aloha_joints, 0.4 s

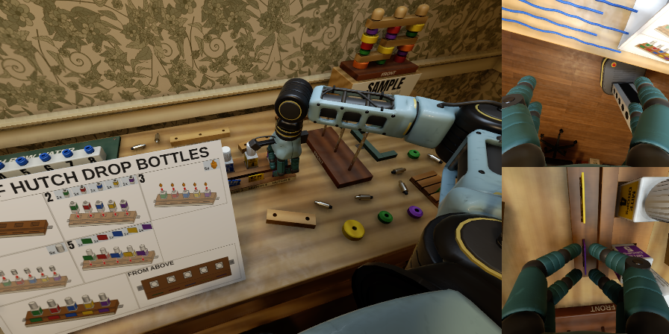R joints 76 74 -81 113 80 -85 54, 445 -326 51, 8 -3 -100, 96 -26 8, 7, tips 18 -12 131, 19 12 130, -19 12 131, -19 -12 131. L joints 31 115 -13 119 -62 97 -69, 329 403 242, 0 0 -100, 0 -100 0, 112, tips 19 66 131, 19 -66 131, -19 -66 131, -19 66 131. Torso joints 679. Base. Head -30 48. Camera 121 -40 518, 58 -34 -74, -51 -86 0
[0.546, 2.001, -0.230, 2.076, -1.076, 1.685, -1.203, 1.00, 0.019, 0.066, 0.131, 0.019, -0.066, 0.131, -0.019, -0.066, 0.131, -0.019, 0.066, 0.131, 1.321, 1.284, -1.406, 1.973, 1.404, -1.482, 0.950, 0.07, 0.018, -0.012, 0.131, 0.019, 0.012, 0.130, -0.019, 0.012, 0.131, -0.019, -0.012, 0.131, 0.679, 0.000, 0.000, 0.000, -0.531, 0.830]

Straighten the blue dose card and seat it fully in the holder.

[0.543, 2.000, -0.228, 2.074, -1.077, 1.686, -1.204, 1.00, 0.019, 0.066, 0.131, 0.019, -0.066, 0.131, -0.019, -0.066, 0.131, -0.019, 0.066, 0.131, 1.415, 1.182, -1.290, 1.962, 1.559, -1.571, 1.022, 0.11, 0.018, -0.014, 0.131, 0.019, 0.014, 0.130, -0.019, 0.014, 0.131, -0.019, -0.014, 0.131, 0.679, 0.000, 0.000, 0.000, -0.530, 0.830]
